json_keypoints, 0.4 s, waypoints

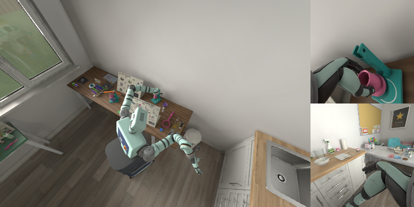R 394 -543 383, 55 -52 -66, -69 -72 -2, 81, tips 13 -10 103, 18 89 104, 3 90 105. L 624 402 140, 0 0 -100, -49 -87 0, 40, tips 15 -11 105, 18 -64 105, 3 -63 105. Base. Camera 24 -433 1370, 34 47 -82, 83 -56 2
{"right": {"points": [328.4, -481.2, 461.8, 429.4, -506.8, 383.8, 359.6, -579.3, 382.1], "thumb": [12.7, -10.4, 103.3], "index": [17.8, 89.0, 104.3], "middle": [3.4, 89.6, 105.3]}, "left": {"points": [624.1, 402.0, 259.5, 609.1, 376.1, 139.5, 638.3, 428.4, 139.5], "thumb": [15.5, -10.9, 104.7], "index": [17.7, -63.8, 105.5], "middle": [3.3, -62.9, 105.5]}, "base": [0.0, 0.0, 0.000]}

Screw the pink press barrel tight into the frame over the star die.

{"right": {"points": [328.8, -482.0, 461.5, 429.7, -507.3, 383.4, 360.1, -579.9, 381.8], "thumb": [12.6, -10.3, 103.3]}, "left": {"points": [624.1, 402.8, 258.9, 632.3, 375.2, 138.8, 615.7, 430.8, 138.9], "thumb": [12.8, -14.8, 104.1], "index": [17.7, -61.5, 104.9], "middle": [3.1, -61.5, 104.9]}, "base": [0.1, -0.3, 0.000]}
